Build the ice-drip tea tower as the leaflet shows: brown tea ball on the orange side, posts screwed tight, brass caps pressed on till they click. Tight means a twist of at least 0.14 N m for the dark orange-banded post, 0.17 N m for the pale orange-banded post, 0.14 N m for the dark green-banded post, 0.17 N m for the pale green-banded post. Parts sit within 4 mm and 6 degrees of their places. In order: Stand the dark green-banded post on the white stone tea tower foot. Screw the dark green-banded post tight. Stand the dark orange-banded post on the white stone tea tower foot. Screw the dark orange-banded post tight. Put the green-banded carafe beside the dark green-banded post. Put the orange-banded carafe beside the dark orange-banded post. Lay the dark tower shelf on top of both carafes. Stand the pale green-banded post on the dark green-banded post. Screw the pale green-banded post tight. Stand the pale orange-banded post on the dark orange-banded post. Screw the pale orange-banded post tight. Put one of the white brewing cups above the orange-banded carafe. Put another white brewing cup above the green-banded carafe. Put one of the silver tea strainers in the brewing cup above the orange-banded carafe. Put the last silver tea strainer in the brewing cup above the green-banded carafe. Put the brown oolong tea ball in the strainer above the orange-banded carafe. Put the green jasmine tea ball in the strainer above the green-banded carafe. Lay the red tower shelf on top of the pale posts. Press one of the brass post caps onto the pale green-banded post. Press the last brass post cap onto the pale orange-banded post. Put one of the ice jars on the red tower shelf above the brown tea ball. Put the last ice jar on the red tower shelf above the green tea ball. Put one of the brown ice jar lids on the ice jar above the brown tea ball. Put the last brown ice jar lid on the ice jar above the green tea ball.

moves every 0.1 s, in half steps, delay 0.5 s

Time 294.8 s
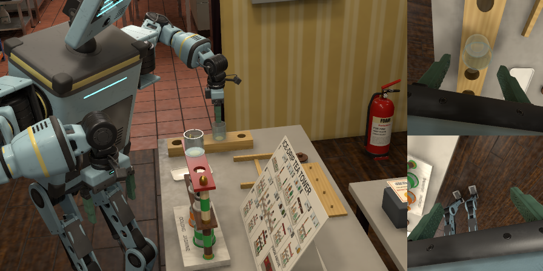C529 R434688502500600500432500427110e361643480 L501729704500600500505500400078e442648747

L500532500
L500518500
L500506500
hold
L498500501500500500476
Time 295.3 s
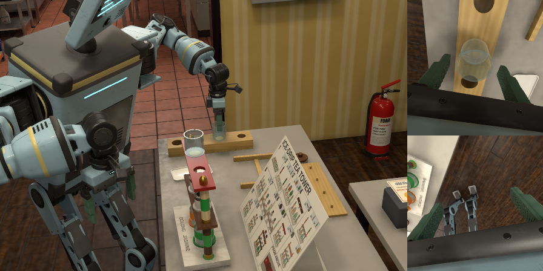C529 R434688502500600500432500427110e361643480 L502741702499600500505500400078e449651746

hold
hold
hold
L500500500500500500494
L500500500500500500494
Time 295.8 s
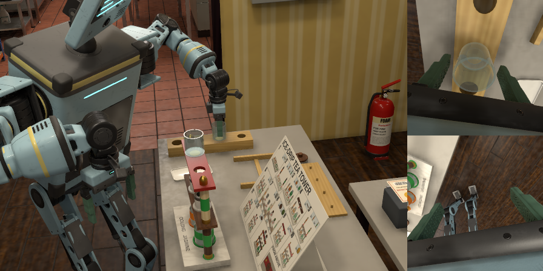C529 R434688502500600500432500427110e361643480 L502744702500600500505500400078e450651746

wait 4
L502480499e487498504
L502456499e474496505
L503428495e470492504
L503408489e474488503
L511400466500504500500e500490500
L521406440500508500500e536496496
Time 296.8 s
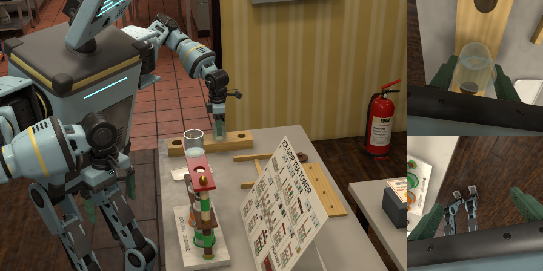C529 R434688502500600500432500427110e361643480 L502743703499600500505500400058e449651746

L526414422500510500500e566500490
L526420414500510500500e581502486
L522424409498512501500e594506474
L522426407498512501500e599504468
L519430403500512500500e607498458
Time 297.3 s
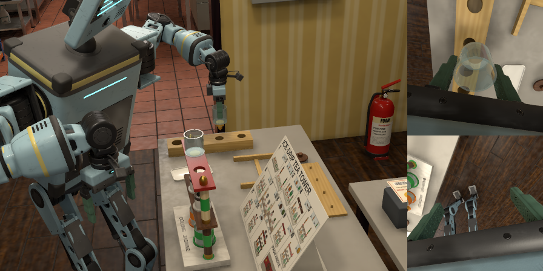C529 R434688502500600500432500427110e361643480 L504719695500600500502500400058e448649747

L516432402500512500500e610496447
L512434401500514500500
L510436402498514501500
L507438398498514501500
L503440399500512500500
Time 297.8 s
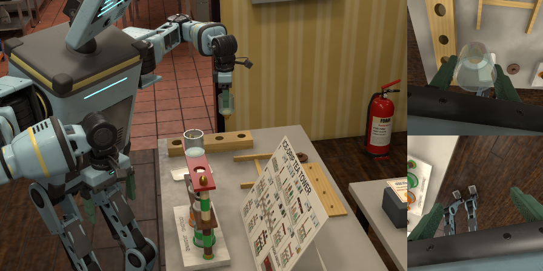C529 R434688502500600500432500427110e361643480 L510697670500600500491500400058e473649739

L499442399500512500500
L496442395498514501500
L492446396498514501500e556466395
L489448393499514498500e547460392
L485450394499514498500e534454391
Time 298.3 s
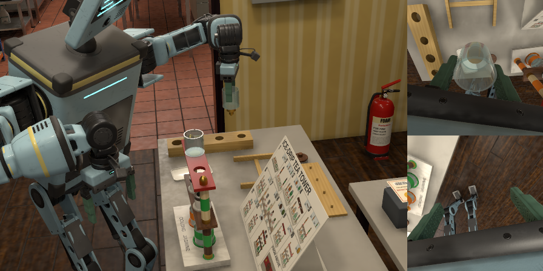C529 R434688502500600500432500427110e361643480 L512680643500600500478500402058e501645717

L479452394500516500500e521446395
L475456395498516501500e508442396
L472458392498514499500e499438399
L468468393500514500500e494454396
L464470392500516500500e488466391
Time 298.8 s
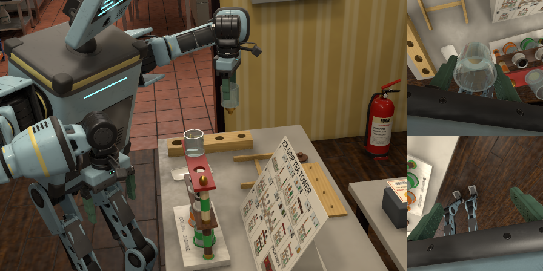C529 R434688502500600500432500427110e361643480 L509665614500600500465500406058e516634687

L457478391498516499500e481474393
L454490394498514499500e475482397
L451508397498514501500e472494400
L450530404500514500500e472508406
L460554424499510498500e480522429
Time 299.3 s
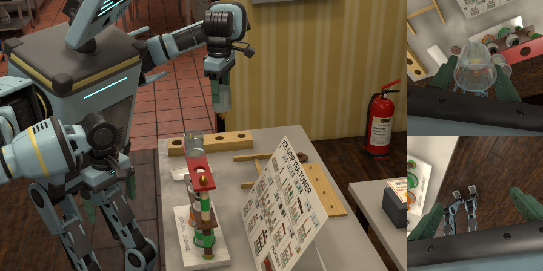C529 R434688502500600500432500427110e361643480 L501655587500600501453500412058e516622664

L473570449498506499500e492530455
L487562475498504501500
L496546493
L500524500
hold
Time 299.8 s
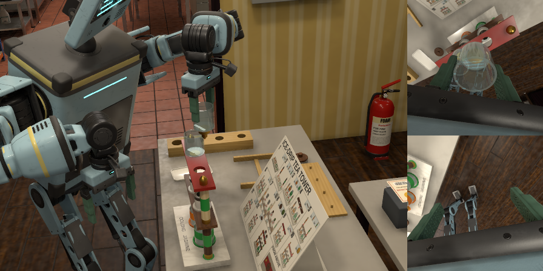C529 R434688502500600500432500427110e361643480 L488657559500600501442501419058e509619635

hold
hold
L498516501
L496534501
L496538501
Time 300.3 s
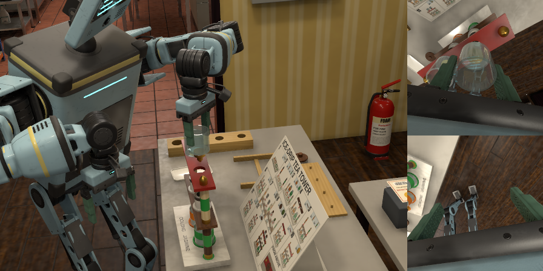C529 R434688502500600500432500427110e361643480 L485670554500600500440500420058e509625628

L498534501
L500534500
L500534500
L500532500
L500526500
L500514500
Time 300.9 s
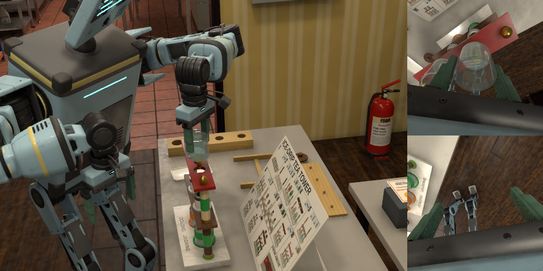C529 R434688502500600500432500427110e361643480 L484677554500600500440500420058e510629628

hold
hold
L500502500500500500513
hold
hold
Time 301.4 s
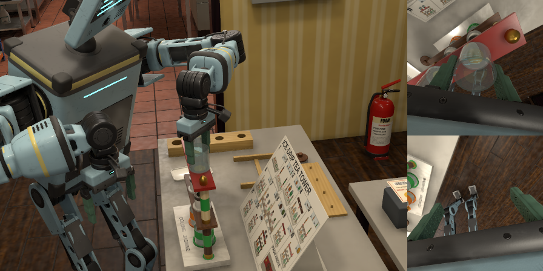C529 R434688502500600500432500427110e361643480 L485685554500600500440500420058e511633628

hold
hold
hold
L500482500
L500458500
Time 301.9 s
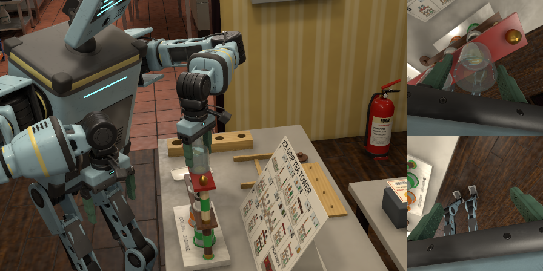C529 R434688502500600500432500427110e361643480 L485685554500600500440500420071e511633628

L502434501e493462504
L510418507e493454512
L539430527500498500500
L569454547
L586490561501496502500
L587518567500496500467
L577540570502496499500
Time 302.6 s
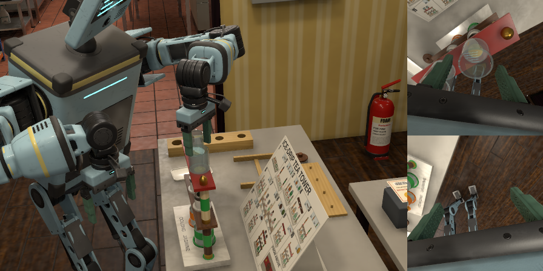C529 R434688502500600500432500427110e361643480 L486672555500600500440500420071e510626629

L568552572502496499500e522526579
L558562575500496500500
L548570576500494500500
L532580576502494499500
L515582575500496500500
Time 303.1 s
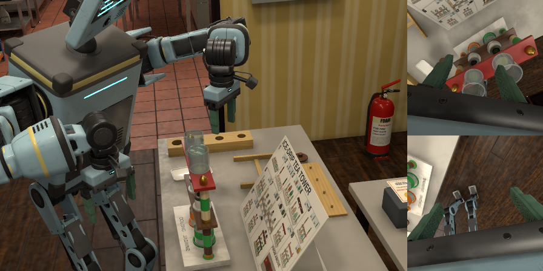C529 R434688502500600500432500427110e361643480 L507670571500600500443500418055e517629648

L497584571500496500500
L484584569502494499500
L469586567
L457586562500496500500e489530559
L447582556500496500500
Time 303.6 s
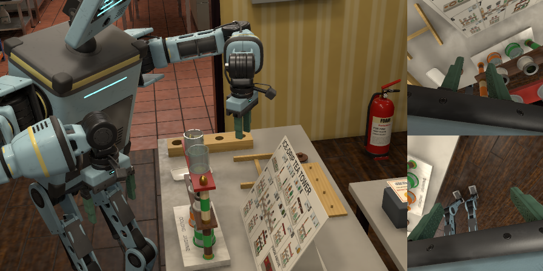C529 R434688502500600500432500427110e361643480 L518691592500600499446499416038e520639670

L440578552500496500500
L430578548500496500500
L427574545501496502500
L422572542501496502500
L421570538e495534505
